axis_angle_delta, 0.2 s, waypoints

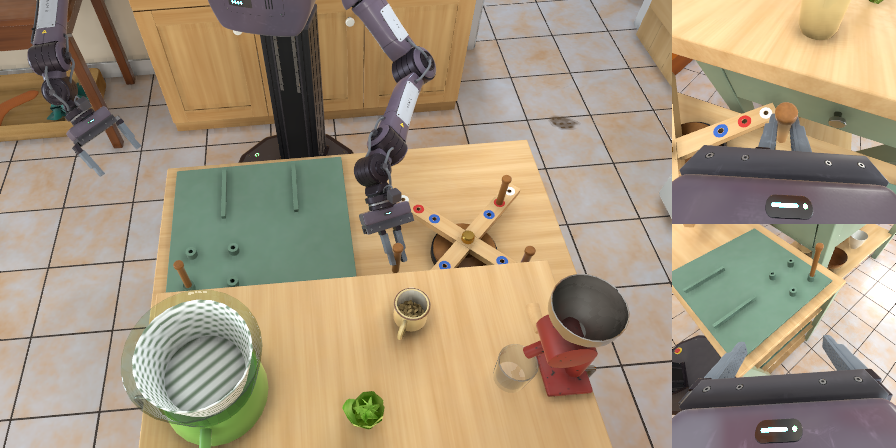R 528 -273 190, 31 64 -71, 92 -38 6, 110. L 659 477 160, 66 42 -62, 54 -84 1, 16. Camera 1347 530 1268, -55 -16 -82, -23 97 -3

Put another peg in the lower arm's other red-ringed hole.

right position: 0.0 0.0 0.0
left position: -0.3 2.0 0.1; rotation: 0.02 0.02 1.00 2.4; gripper: 0.0
